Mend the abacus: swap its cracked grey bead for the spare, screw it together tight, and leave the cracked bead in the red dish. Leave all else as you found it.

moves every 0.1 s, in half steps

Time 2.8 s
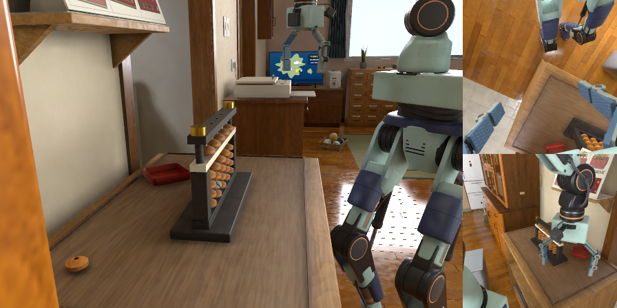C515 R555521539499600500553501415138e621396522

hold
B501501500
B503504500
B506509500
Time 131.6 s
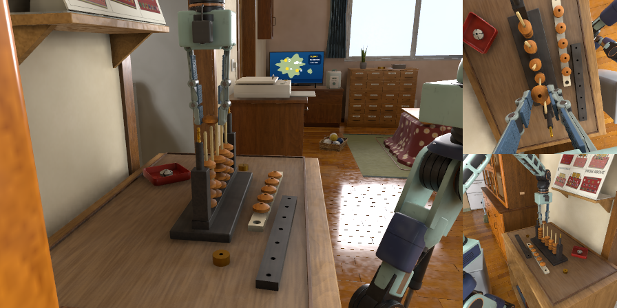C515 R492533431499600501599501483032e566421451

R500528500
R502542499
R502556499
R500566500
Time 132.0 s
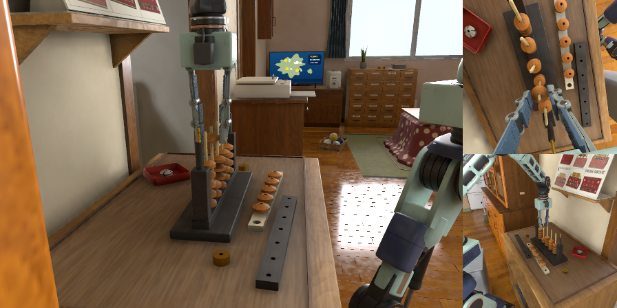C515 R492543431499600501599501483033e563424451

R498570501
R500570500
R500564500
R500548500
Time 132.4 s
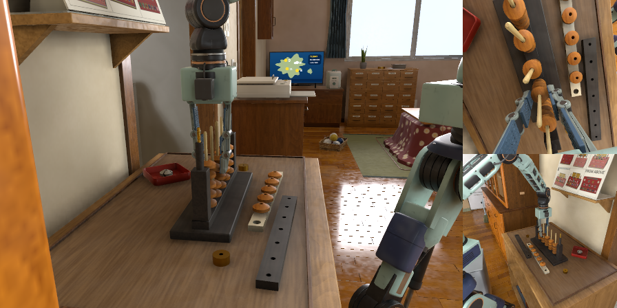C515 R492558431500600500599500483032e557431451

R500532500500500500511
R502516499
R500504500
hold
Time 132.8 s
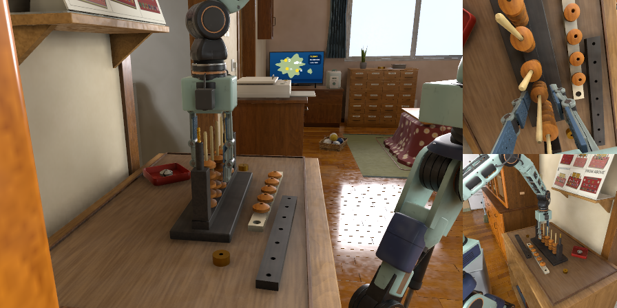C515 R492561431500600500599500483044e555434451

hold
hold
R500478500
R500454500e520476508
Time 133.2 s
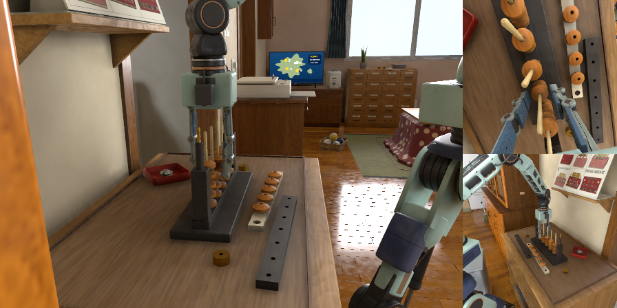C515 R491557431499600500599501483044e556433451

R500442500e523472509
R501444497e522474502
R495448473500500500500
R491454448
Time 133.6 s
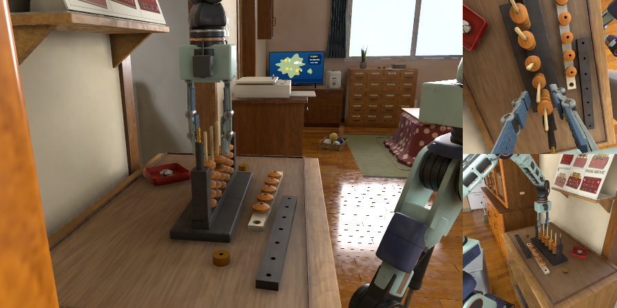C515 R491545427499600500599501483044e561427451

R489468440
R491482453
R495492473
hold
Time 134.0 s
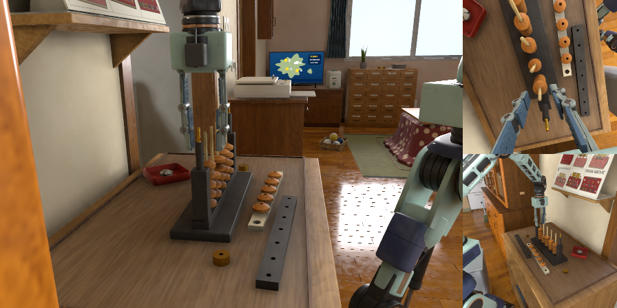C515 R489541418499600501599501483044e560426445

hold
hold
hold
R500514500
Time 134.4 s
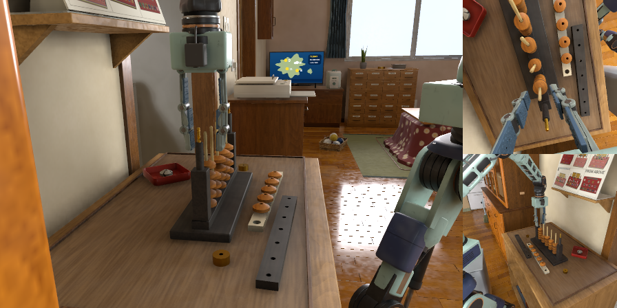C515 R489542419499600500599501483044e560426445

R500528500
R500536500
R502536499
R502528499
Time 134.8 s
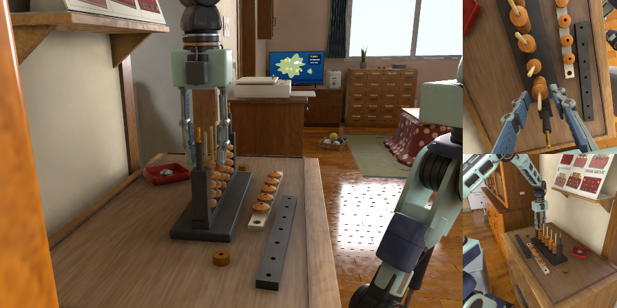C515 R490549419500600500599501483044e557429445

R500520500
R500512500
hold
hold
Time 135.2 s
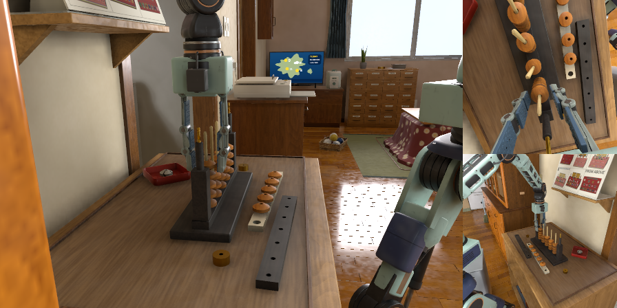C515 R490551419499600500599501483044e556431445

R500500500500500500482
hold
hold
hold
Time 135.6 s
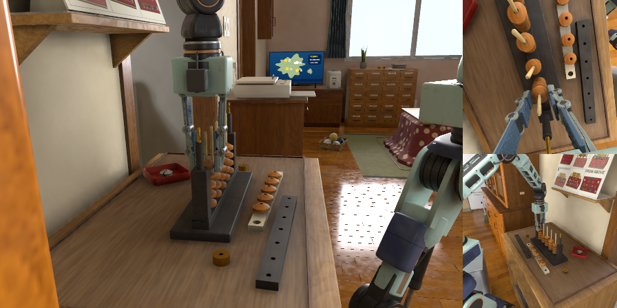C515 R490551419499600500599501483033e556431445

hold
hold
R500474500500500500504
R500446500
R501430502
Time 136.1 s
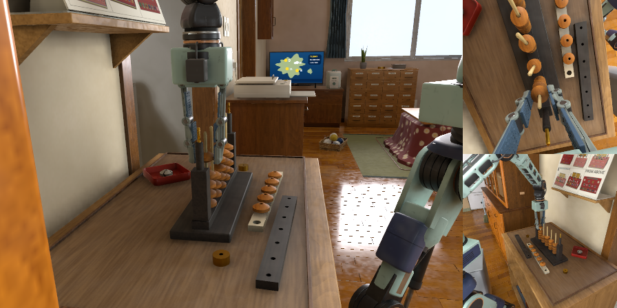C515 R489546419499600500599501483032e559428445

R500426500
R500428500
R500436504
R503464528
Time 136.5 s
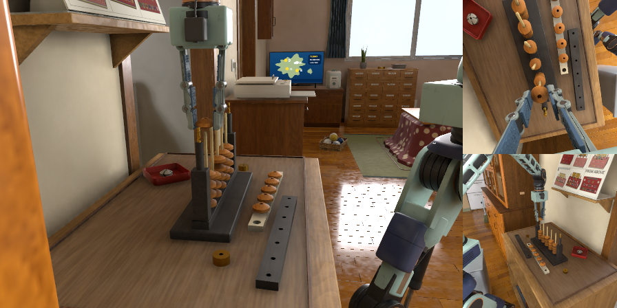C515 R490531419499600501599501483032e564422445

R505488549
R509508556
R508514550
R504512529
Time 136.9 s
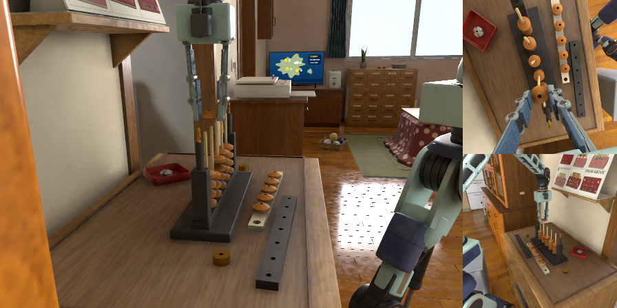C515 R491530430499600500599501483032e567420450

hold
hold
hold
R500506500
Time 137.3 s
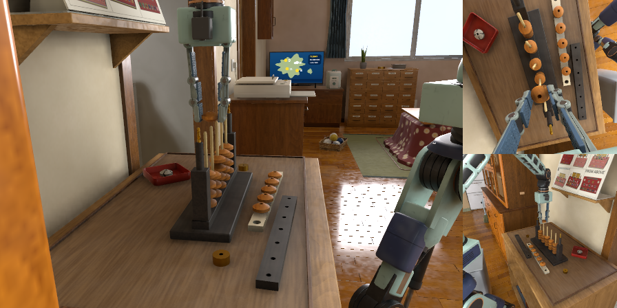C515 R491531431499600500599501483032e567420450

R503514501
R502524499
R500532500e488514506
R500550500e481522507
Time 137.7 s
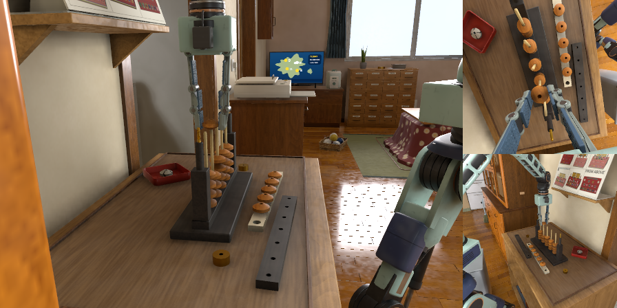C515 R492536431499600501599501483032e565422451

R501566502e475528504
R500574500e471530501
R500574500e471532501
R500556500
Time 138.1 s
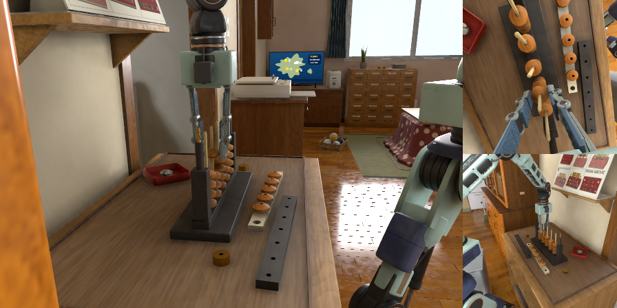C515 R492549431500600500599500483032e559429452

R500536500501500502511
R500518500
hold
hold
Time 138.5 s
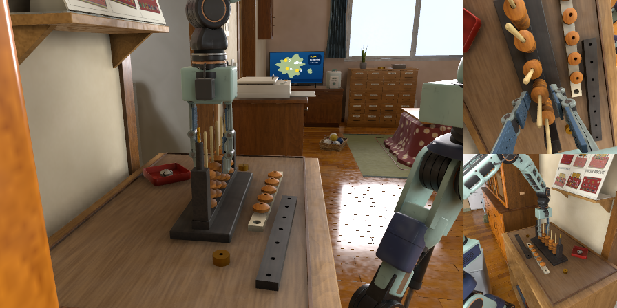C515 R492556431499600501599501483043e557431451

hold
hold
R500484500
R500468500
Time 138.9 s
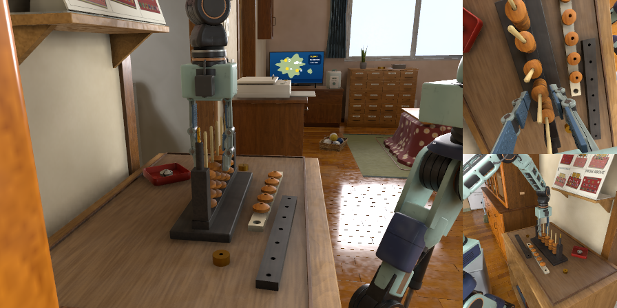C515 R492554431499600501599501483044e558430451

R500460500
R499456498
R502442499
R504426503
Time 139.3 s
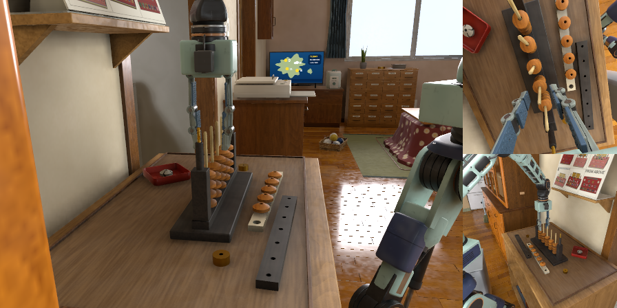C515 R492542431499600501599501483044e562425451

R508414507499502498500
R513412511499504498500
R520428517
R530452523500502500500
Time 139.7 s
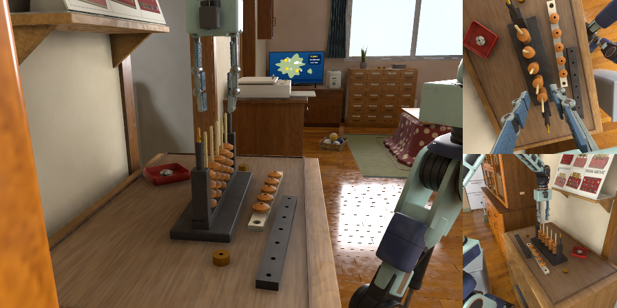C515 R496525434499600501598501481044e571417451

R538484530
R543512534500502500500
R547542539499504498500
R550564539
